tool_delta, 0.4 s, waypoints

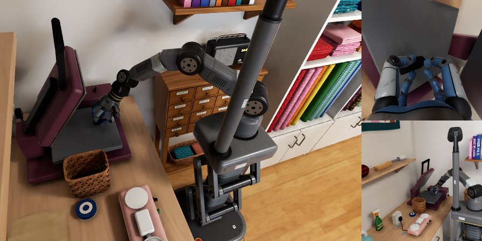R -265 768 718, -55 80 -25, -80 -42 42, 26, tips 0 -25 123, 15 0 119, 0 15 119, -27 0 123. Camera 925, 8 71 70, 99 -12 0

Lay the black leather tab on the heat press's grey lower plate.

R505523547494494511485t500507497i500500500r512500496
